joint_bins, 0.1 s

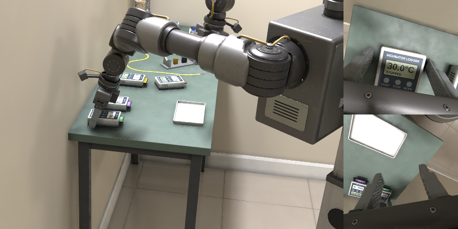R joints 116 11 -108 110 -58 15 114, 469 -20 208, 4 20 -98, -98 21 0, 59. L joints 93 9 -128 58 -60 3 3, 694 233 19, 24 19 -95, 63 -78 0, 88. Torso joints 707. Base. Camera -577 1314 877, 59 -67 -45, -73 -68 6

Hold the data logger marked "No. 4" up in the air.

128 128 128 128 128 128 128 138 128 128 128 128 128 128 129 204 128 128 128 128
